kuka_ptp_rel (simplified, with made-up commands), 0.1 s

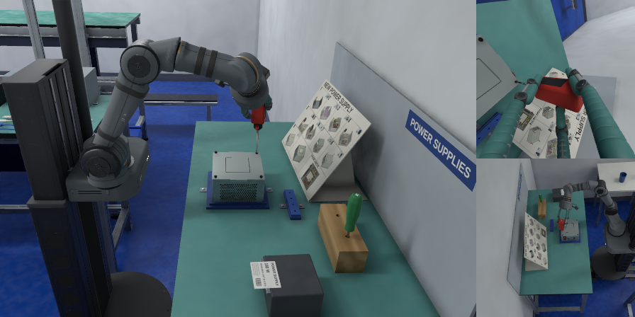R joints 75 -71 19 84 30 88 -61, 520 58 256, 20 78 -59, -37 62 69, 59. Torso joints 659. Base. Camera 400 -1067 688, 5 87 -48, 100 -4 3

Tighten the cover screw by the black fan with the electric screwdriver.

PTP_REL {A1 -0.21, A2 0.21, A3 0.06, A4 -0.41, A5 -0.22, A6 0.35, A7 -0.12}
GRIP(49.8)
